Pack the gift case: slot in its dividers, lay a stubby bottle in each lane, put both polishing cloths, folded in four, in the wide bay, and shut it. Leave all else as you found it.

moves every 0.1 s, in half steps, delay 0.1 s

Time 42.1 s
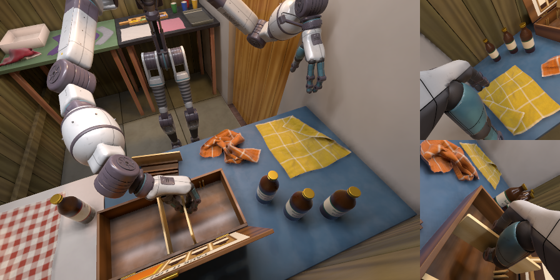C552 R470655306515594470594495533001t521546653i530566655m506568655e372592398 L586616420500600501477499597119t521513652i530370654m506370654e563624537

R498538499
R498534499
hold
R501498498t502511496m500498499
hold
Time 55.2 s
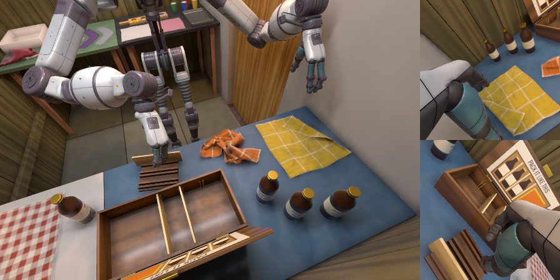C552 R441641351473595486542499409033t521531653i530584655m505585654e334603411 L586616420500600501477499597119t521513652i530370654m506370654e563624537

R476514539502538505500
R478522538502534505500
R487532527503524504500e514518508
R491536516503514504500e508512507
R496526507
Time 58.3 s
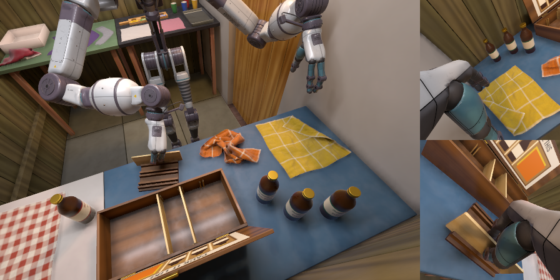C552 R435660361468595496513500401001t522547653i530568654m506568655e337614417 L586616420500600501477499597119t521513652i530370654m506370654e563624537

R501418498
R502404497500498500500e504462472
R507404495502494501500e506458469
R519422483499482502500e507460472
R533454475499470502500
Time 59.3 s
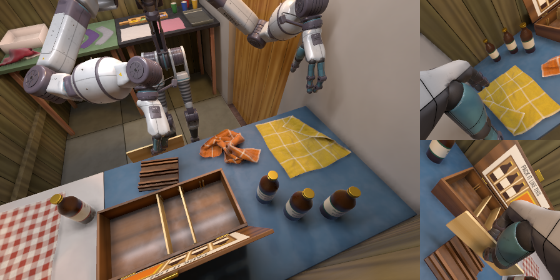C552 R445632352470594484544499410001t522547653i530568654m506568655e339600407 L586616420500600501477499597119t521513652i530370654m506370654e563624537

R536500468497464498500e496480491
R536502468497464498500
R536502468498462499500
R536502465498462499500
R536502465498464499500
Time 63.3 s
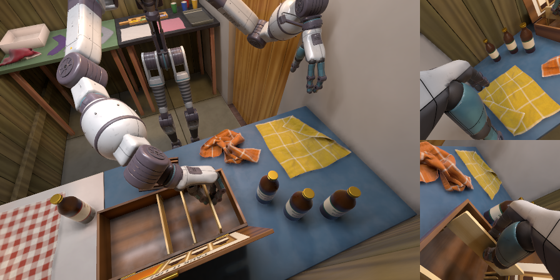C552 R490648311517594471591496541001t521546653i530568654m506567654e386586396 L586616420500600501477499597119t521513652i530370654m506370654e563624537

hold
R500502500
R502510501502500501500
R502520501502502501500
R503528499
R499530497
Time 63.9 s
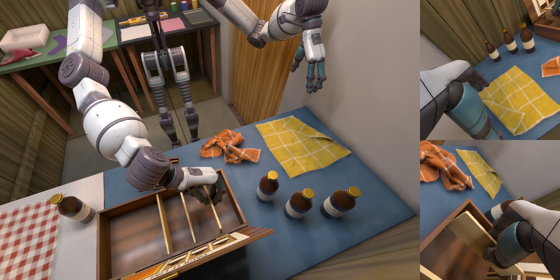C552 R490650311516594471592496540001t521546653i530568654m506567654e388587397 L586616420500600501477499597119t521513652i530370654m506370654e563624537

R500532500
R500534500
R500532500
R500530500
R500524500
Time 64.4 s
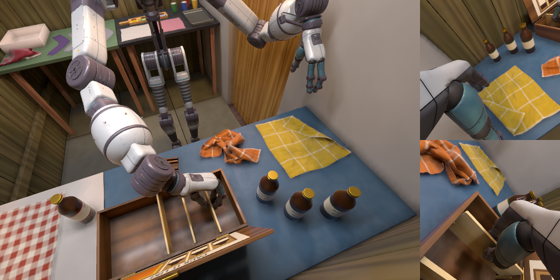C552 R490659311516594471592496540001t521546653i530568654m506567655e391590399 L586616420500600501477499597119t521513652i530370654m506370654e563624537

R500518500
R502508501
hold
hold
hold
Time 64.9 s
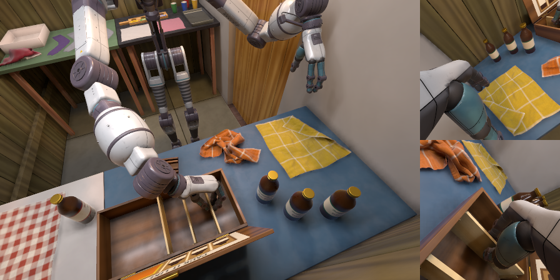C552 R490662311516594471592496540001t521546653i530567654m506567654e393591400 L585616420500600501477499597119t521513652i530370654m506370654e563624537

R500504500t501507498i500496498m500497498
R500502500t500501500i500501500m500500501
Rt500499500m500501500
R500500500m500501500
R500498500t500499499i500501500m500501499
R500496500t500499500m500502500
R500494500t500496500i500506500m500505500
R500490500t501491500i500509500m500510500
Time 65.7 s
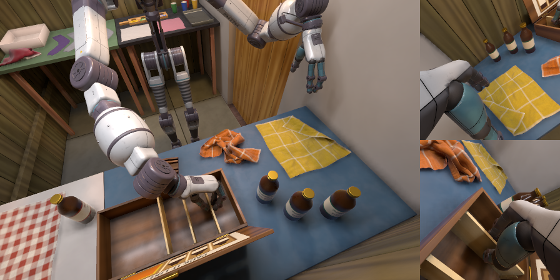C552 R490662311516594471592496540005t521543653i530570654m506569654e393591399 L586616420500600501477499597119t521513652i530370654m506370654e563624537

R500476500t501489500i500512500m500512500e488488493
R499458502t500488500i500512500m500513500e476482489
R496432507t500491500i500511500m500511500e460478485
R496422516t500495500e453480485
R493432517e456484489
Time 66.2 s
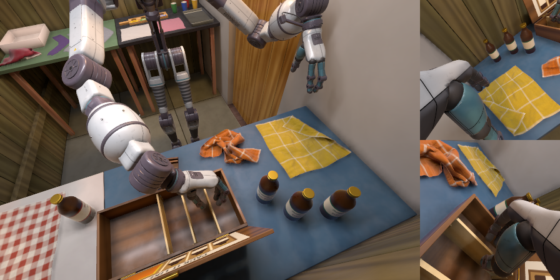C552 R490653311516594471592497540035t521530653i530585654m506585654e387587397 L586616420500600501477499597119t521513652i530370654m506370654e563624537

R494452515e465488492
R497476510
hold
hold
hold
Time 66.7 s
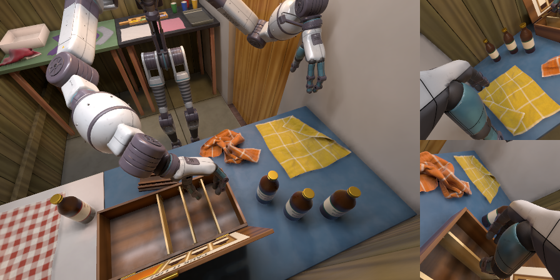C552 R488642314516594471592497540040t521528653i530588654m506589654e379585395 L586616420500600501477499597119t521513652i530370654m506370654e563624537

hold
R500500500
Rt500496501i499506502m500495498
Rt500483502i497519503m501480484
Rt500473502i494528502m502468462
Rt500464498i493533497m502471451
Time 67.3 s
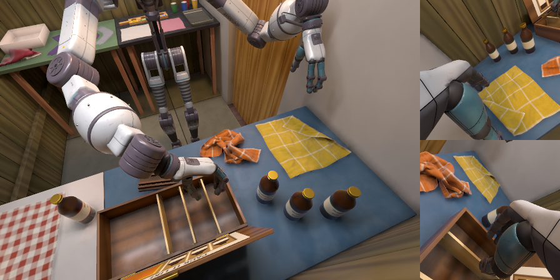C552 R488642314516594471592496540045t521523654i529596656m506581650e380585395 L586616420500600501477499597119t521513652i530370654m506370654e563624537

Ri495523495m502486461
Rt500484496m501497476
Rt500494498m501500489
Rm500500494
hold
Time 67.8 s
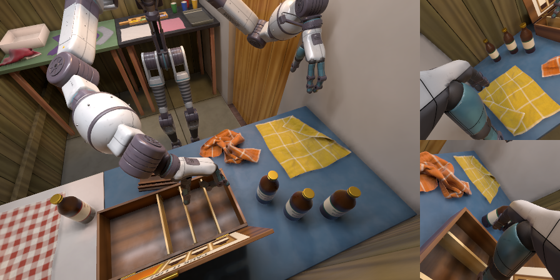C552 R488642314516594471592496540082t521487652i522625654m508554596e380585395 L586616420500600501477499597119t521513652i530370654m506370654e563624537

hold
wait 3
R493496501500502500500t500507502i499498501 L481502494498498499500t500499500i500501500m500501500
R484490505500506500500t500511502i499495501 L459506486497496498500t500496501i500504501m500505500
R471486507500512500500t500513501i499492500 L435510477495494497500t500492501i500508501m500508500
R463482509500516500500t500513500i500490500 L418510470495492497500t500490501i500510501m500511500
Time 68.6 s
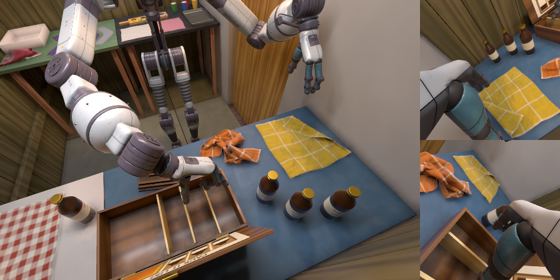C552 R487641315515594471593497538077t521491653i521623655m508554593e377585395 L582617418500600500476500597119t521512652i530372654m506371654e562625537

R456478510500518500500t500511500i500490500 L407512466492490498500t500489500i500511500m500511500
R451474509500520500500t500510500i500490500 L403514464492490498500t500489500i500510500m500511500
R448474512502522501500t500511500i500490500 L403514464492490498500t500489500i500510500m500511500e460538466
R449470513500522500500t500511500i500490500 L403512464492490498500t500489500i500510500m500511500e455538461
R448470512499522502500t500511500i500490500 L402516466492490498500t500489500i500511500m500511500
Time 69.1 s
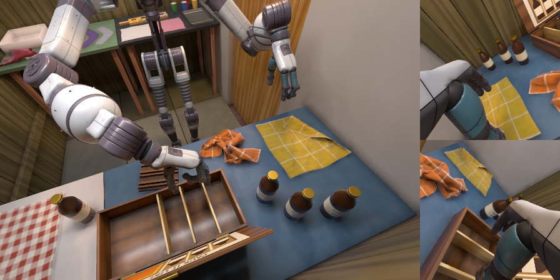C552 R475635317509594468598497520051t521509653i521607655m508554593e358584396 L558620409503600493467507594087t522496653i530389655m506388654e553634530

R448470512499524502500t500510500i500490500 L403514464492490498500t500489500i500510500m500511500
R448474512502524501500t500509500i501489500 L400514465492490498500t500490500i500511500m500511500
R448474512502522501500t500499500i500497500e441480508 L400514465493490496500t500490500i500511500m500511500
R448472512501522503500t501505499i501492499m500500497 L403514464493490496500t500491500i500511500m500512500
R450472511499522502500t500499500i500498500m500501500 L405514465492490498500t500491500i500511500m500512500
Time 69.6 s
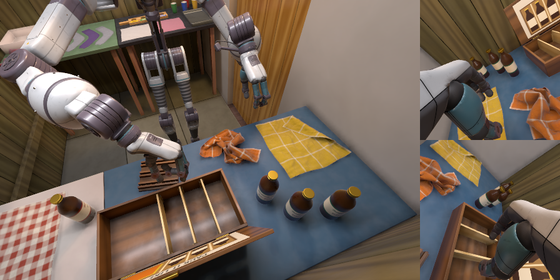C552 R460627320501594466600499499030t521523653i522593655m508554593e341580398 L531624399507599487458515590054t522480653i530405655m506405654e540643519

R457480511500518500500t500504500 L407514466492492498500t500491500i500506500m500506500
R464480507500514500500i500497500m500500501 L415512468493492496500t500491500i500506500m500505500
R474484506502512501500t500508499i501491498m500500498 L434510475495494497500t500499500m500502500
R484490505502508501500t500501500i500500499m500500501 L454508484496496500500t501491498i500510498m500506499
R492496502499504502500i500503500m500500501 L477506492t500499500i500502500m500502500
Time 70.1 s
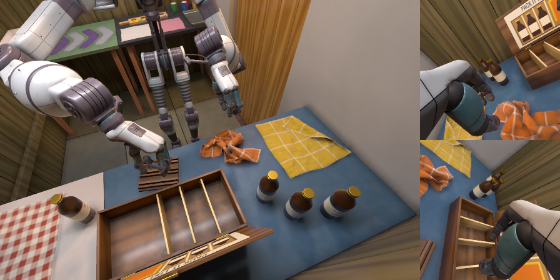C552 R449621323495594467598499482025t522526653i522587654m508554592e330577400 L508628390511598481452522585031t522468653i530417655m506417655e525649508

Ri499505501 Lt500498500i500502500
Lt500492498i500504499m500502499
Lt499499500i500498500m500499500
B500500501
B503497507
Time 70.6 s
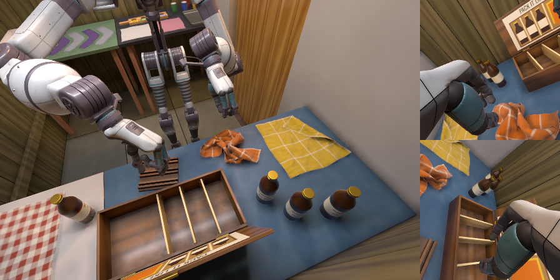C552 R448620323493594466598500481026t521525653i522590655m508554593e329577401 L506628389511597480451523584019t522461652i530423654m506420654e522650507

Lt500502501 B509492520
B516486535
B523481548
B528477558
B532474567
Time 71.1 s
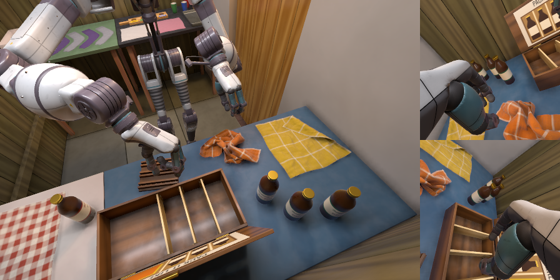C552 R463620320497594466599500490026t521525653i522590655m508554593e337577385 L515628391513597481443523579026t521465653i530419655m506419654e520650509

B534473572
B536472575
B535473574
B533474570
B530476562
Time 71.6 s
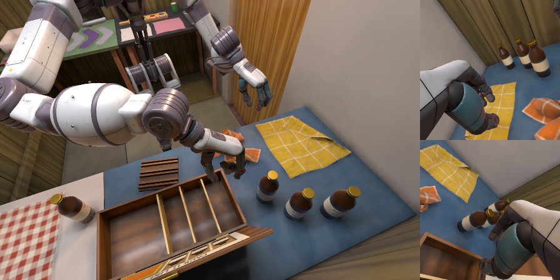C552 R508620316506594466599500517026t521525653i522590655m508554593e369577346 L539628398517597485424523561026t521465653i530419655m506419654e513650514

B525479553
B519484542
B513489529
B506495514
hold
